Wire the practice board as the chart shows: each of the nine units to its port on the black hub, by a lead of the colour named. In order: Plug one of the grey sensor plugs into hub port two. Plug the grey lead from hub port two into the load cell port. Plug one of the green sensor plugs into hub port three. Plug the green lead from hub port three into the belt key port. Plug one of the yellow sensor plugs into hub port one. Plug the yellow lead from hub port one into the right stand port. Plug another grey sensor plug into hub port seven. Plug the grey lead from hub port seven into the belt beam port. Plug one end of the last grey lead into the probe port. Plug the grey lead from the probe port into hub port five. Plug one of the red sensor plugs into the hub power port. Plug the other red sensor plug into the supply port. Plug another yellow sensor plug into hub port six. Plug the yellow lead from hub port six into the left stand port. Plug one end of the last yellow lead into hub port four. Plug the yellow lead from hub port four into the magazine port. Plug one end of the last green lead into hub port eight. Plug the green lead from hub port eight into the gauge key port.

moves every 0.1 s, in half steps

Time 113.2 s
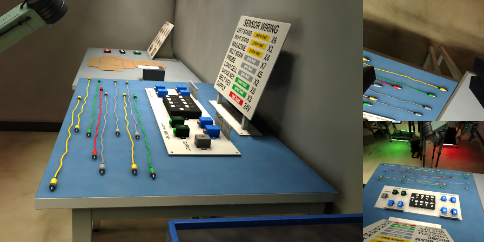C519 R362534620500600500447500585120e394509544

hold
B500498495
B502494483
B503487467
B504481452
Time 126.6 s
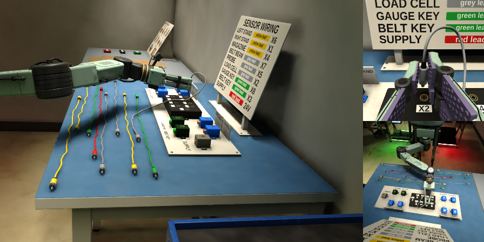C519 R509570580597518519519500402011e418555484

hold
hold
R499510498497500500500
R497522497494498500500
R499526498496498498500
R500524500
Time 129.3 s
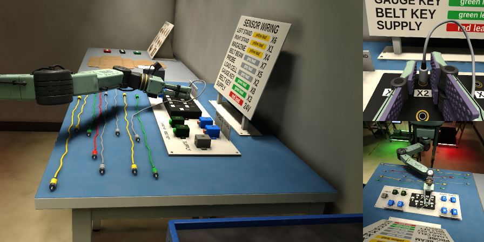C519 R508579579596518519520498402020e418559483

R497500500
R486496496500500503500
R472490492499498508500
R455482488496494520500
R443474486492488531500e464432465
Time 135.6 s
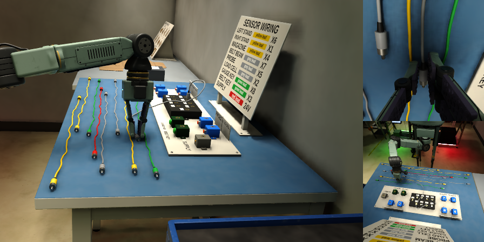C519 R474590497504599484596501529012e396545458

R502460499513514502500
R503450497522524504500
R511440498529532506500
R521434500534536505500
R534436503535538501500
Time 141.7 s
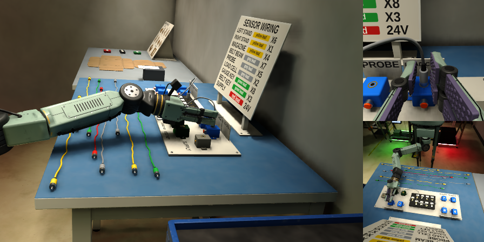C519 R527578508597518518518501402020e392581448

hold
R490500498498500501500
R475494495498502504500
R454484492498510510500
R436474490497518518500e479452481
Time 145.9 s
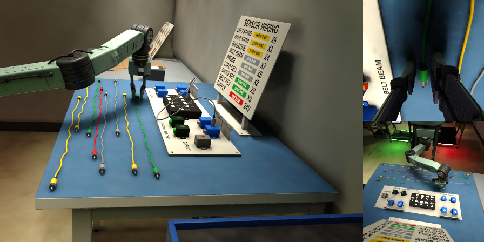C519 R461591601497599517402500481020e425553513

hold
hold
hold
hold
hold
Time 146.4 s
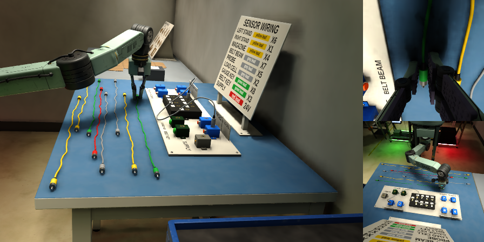C519 R461591601497599517402500481012e425553513

hold
hold
R500494500499498498500
R500482500
R500468500493492498500
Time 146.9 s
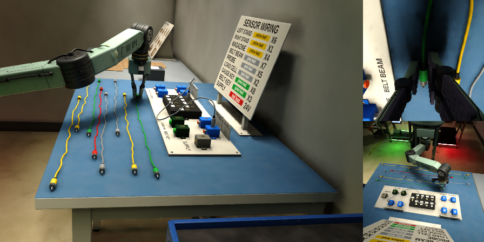C519 R461589601497599516402501480012e425552513

R501454502483482496500
R507442499474474491500
R515434493468468488500
R524432482466466485500
R532436473467464483500
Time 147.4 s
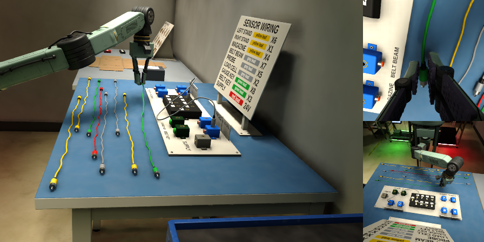C519 R464574600504600493410500457012e421540528

R538442465467462481500
R543448461468462478500
R544456459471464475500
R547456457472464474500
R549460455474464473500
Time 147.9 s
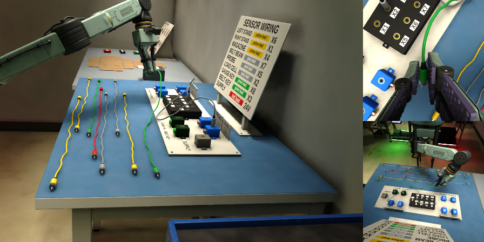C519 R474561590526593473427500431012e416530531

R547462454476464473500
R547466454480462470500e495486436
R552470453481462469500e504504425
R555476453484464466500e512522419
R559482455487464466500e513536414
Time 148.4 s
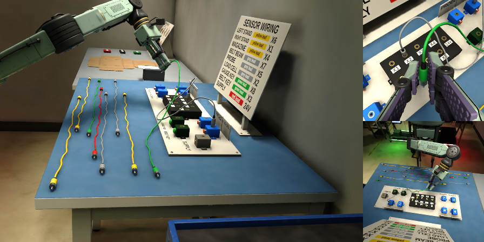C519 R489551577563572471458500409012e415529514

R560500459488464465500e516556412
R562522468490464464500e516570412
R560544477493464464500e509570413
R552560490496464464500e499562416
R543566497499462462500e489552417
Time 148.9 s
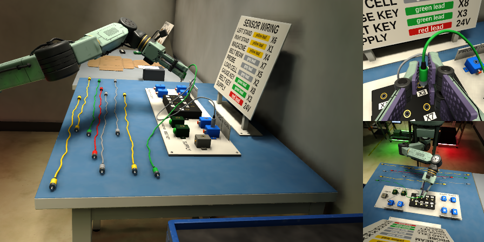C519 R505558569589545491490500400012e418545491

R531562502500462463500e483550419
R521552500503464466500e484556429
R516538500503470473500
R510526499504480483500
R503512500502492493500
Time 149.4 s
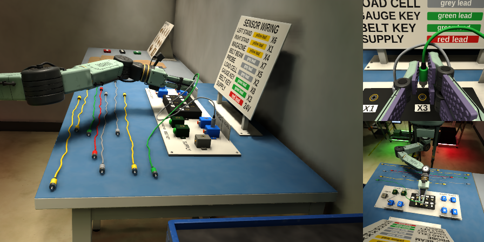C519 R510569569596521517517499401012e414558475

R500504500
R500500500500500500500
hold
hold
R501510502
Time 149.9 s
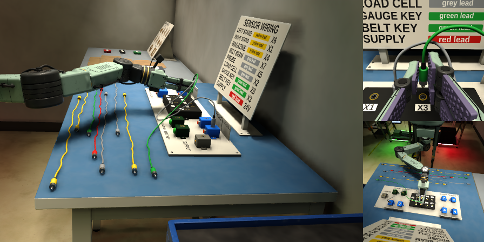C519 R510570569596519519519500402012e414559475

R501522502499500498500
R501526502
R500524500
R500520500
R500518500
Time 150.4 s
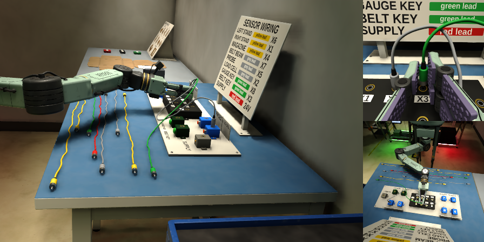C519 R511576569597518519519499402012e415563475

R500516500e500502500
R500518500
R500522500e499494498
R500528500e499492498
hold
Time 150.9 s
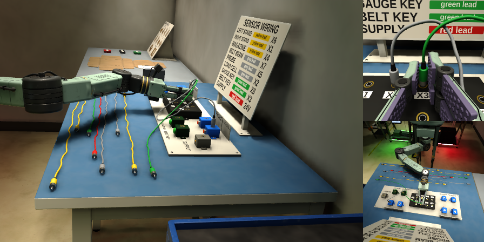C519 R510578569597516519519499402012e415563475

R503524500498500507500
hold
hold
R502506499
R501498502
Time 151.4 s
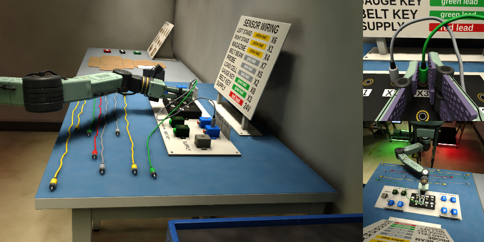C519 R510579569597518519519499402012e415562475

hold
R500498500
hold
hold
R500498500500500500510
R500498500500500500508
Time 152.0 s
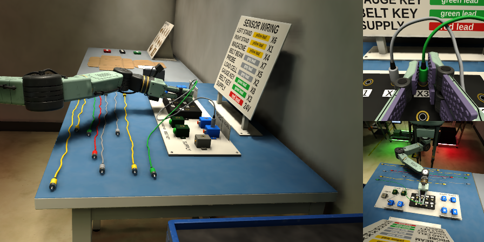C519 R510578569596519519519499402014e415561475

hold
hold
R490498498
R475494495498500504500
R455482491496500514500e481458484
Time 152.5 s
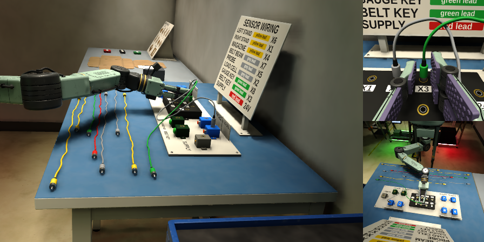C519 R508578569596520519519499402020e414560474

R440470486495500528500e472430482
R423454482493500541500e462410483
R414438479491502548500e465428488
R418434460489500554500e470458484
R442450426487498556500e478494474
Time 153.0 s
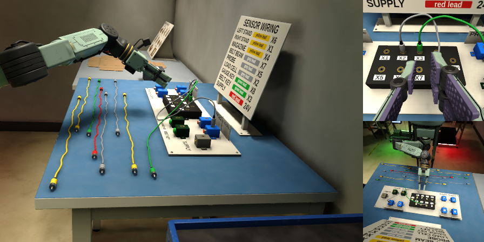C519 R487563560580558515519499402020e405544469

R467466397487494556500e478504469
R484484384487492556500e479502473
R496492376486486554500
R504498373486478551500
R508502374484470546500
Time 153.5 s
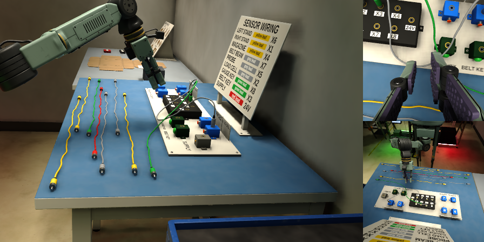C519 R484560529542590514533500406020e400544463

R509506373483464538500
R512508373483458533500
R514510375484454527500
R512512376484452522500
R511514375483448517500
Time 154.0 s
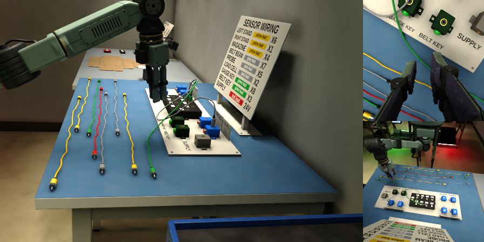C519 R486562499514598512565500424020e402543465

R511514377483448514500
R509516376484448512500
R498518381482446510500
R483520388482446507500
R478524392483448504500
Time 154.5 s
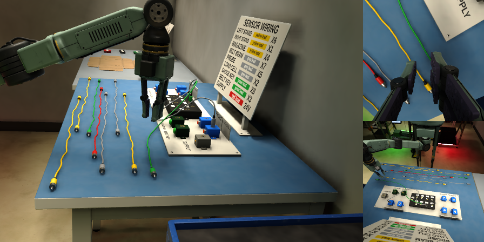C519 R485567465499600500595501468020e403542467

R481532389481448503500
R497544405483446502500
R518554429484446500500
R529556454484452500500
R533550474486460499500
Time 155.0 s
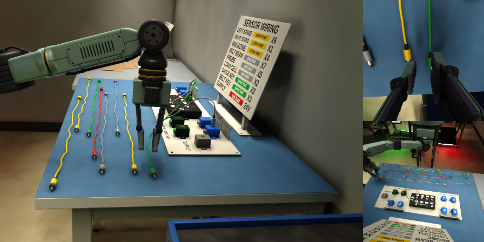C519 R486578446501599487599501511020e401547462

R525532489490472498500
R513514497
hold
hold
hold
R500514500
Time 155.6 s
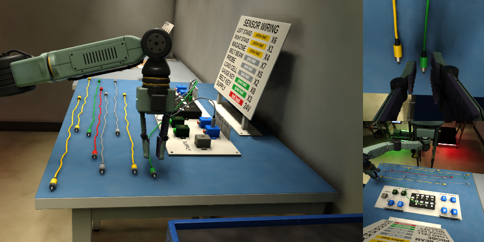C519 R490582445504599483597500523020e402549462

R500528500502502499500
R500534500
R500530500
R500526500
R500516500
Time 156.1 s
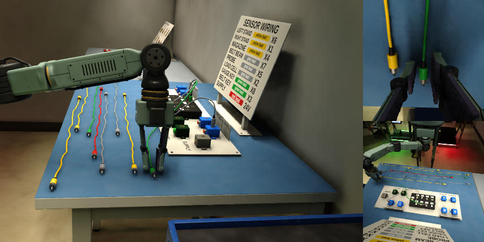C519 R490590445504599484597500522020e400553459

R500508500
hold
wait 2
R500500500500500500480
hold
hold
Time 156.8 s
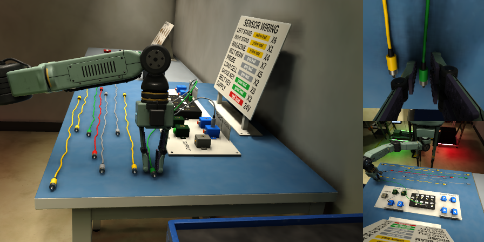C519 R490591445504599484597500522019e400553458

hold
hold
hold
hold
hold
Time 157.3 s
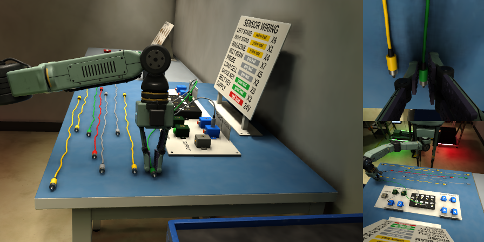C519 R490591445504599484597500522012e400553458

R498492501
R493480504502502499500
R481466509506512500500
R468452515513524502500
R461440525518534503500
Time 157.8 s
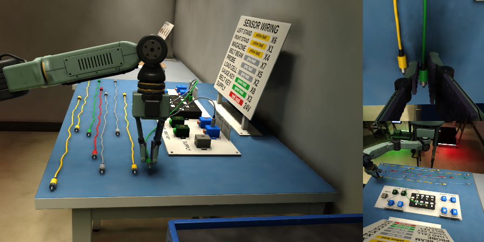C519 R486584446503599488599499514012e398550458

R462432538523542502500
R471432552524546500500
R483438560526548499500e490468506
R497446561527548495500e494472505
R508450559528548492500e498482504
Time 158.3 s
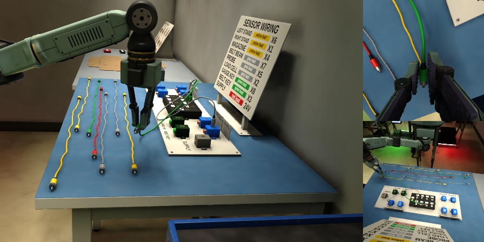C519 R480567460504600509596499472012e395543458

R523456554528546489500
R534458552526544488500
R540460553527544485500
R542462551526544481500
R533468556527542476500
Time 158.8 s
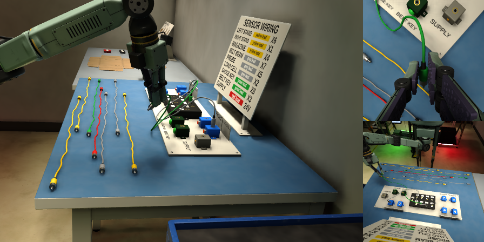C519 R489556474524593527576499435012e394542458

R518470567526540472500e460532450
R507474573526536469500
R506478577527534464500
R514496575527530461500
R523518570526528459500
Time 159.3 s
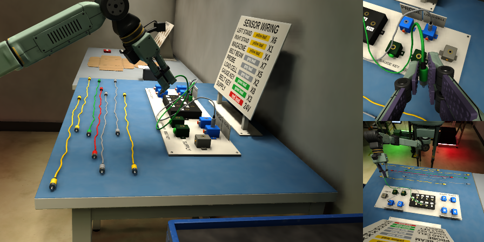C519 R493550493559574533550499413012e383550446

R531542555523526456500
R534560534519524455500
R534570521518524453500
R527562513516522454500
R519550510513520457500
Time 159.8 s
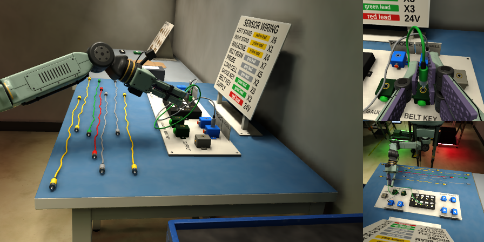C519 R502565502589537525527500404012e376570438

R513538510508516464500
R509526508505512475500
R504512505502506487500
hold
hold
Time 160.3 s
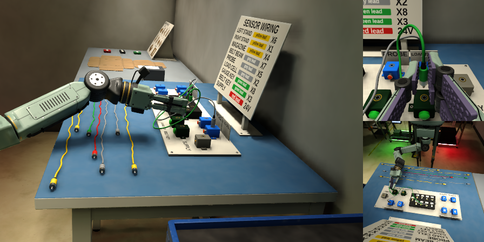C519 R503570503597519518519500402012e377588440

hold
hold
hold
R500510497
R500522497502500499500
R500526500
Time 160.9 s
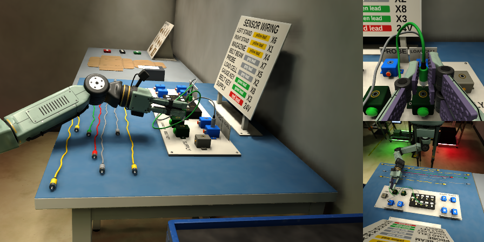C519 R504573503597518518519500402012e376591440

R500524500
R500520500
R500518500
R501516502
R500518500500500503500
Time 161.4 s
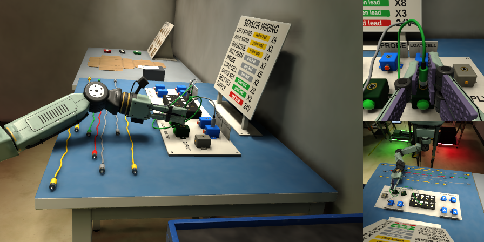C519 R504577503597517519519500402012e375596441

R501522502
R501526502
R501524502
hold
hold
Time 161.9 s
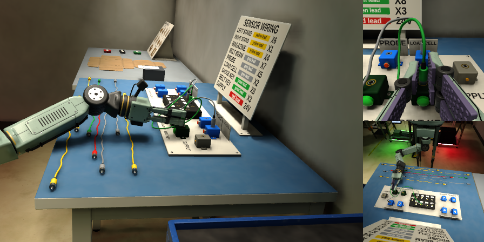C519 R503579503597517519519500402012e375598441

R503506500
R503498500
R501496502500500503500
hold
hold
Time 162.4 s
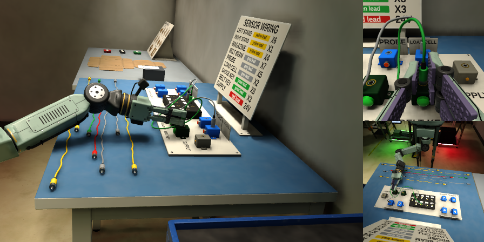C519 R504579503596519518519500402012e375596441

R500496500502500499510
R500496500502500499508
R500500500
Re497496497
R494500500498500501500
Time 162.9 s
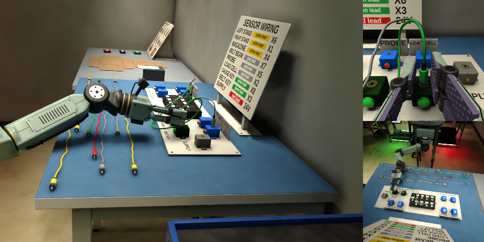C519 R503578503597518519519500402020e375596441

R483496496498498504500
R469490492498494513500
R460484487494490524500
R449474486489486536500
R442464484488482545500
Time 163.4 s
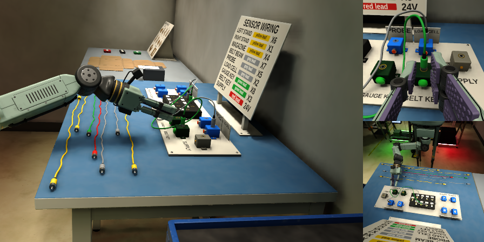C519 R493574500589539524527499404020e369578435

R436454484485480550500
R439450487484478548500
R443448480481476548500
R452454465480476547500
R461466449477472544500
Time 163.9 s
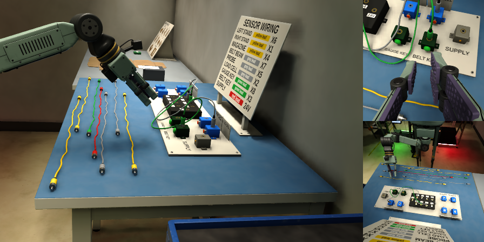C519 R478562493559575529545499411020e366550438

R475482434476470542500
R489494425476466539500
R499502422475462535500
R503508421475460529500
R506514421474458525500
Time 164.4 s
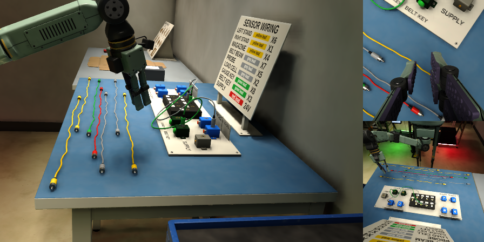C519 R476561474523594524573500431020e380542447

R508518424473456521500
R510520423473454518500
R504524425475452514500
R494528431475452511500
R492538436474452509500
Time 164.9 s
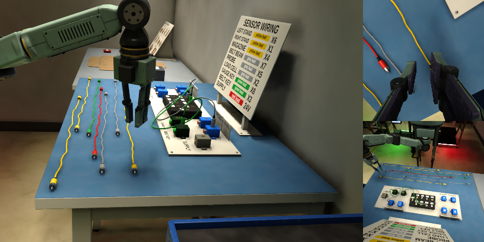C519 R476567454502600508595500468020e391540456

R502548441474450507500
R512556455476450502500
R513556475474450501500
R509548492477456498500
R503534500483464499500
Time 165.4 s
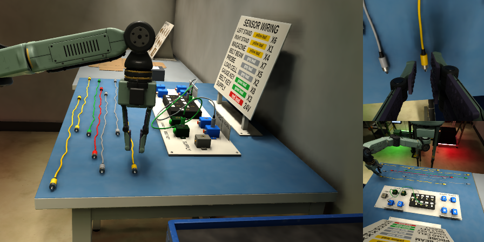C519 R478580447502599487599500511020e391544454

R500520500489476499500
hold
R500502500499498498500
hold
hold
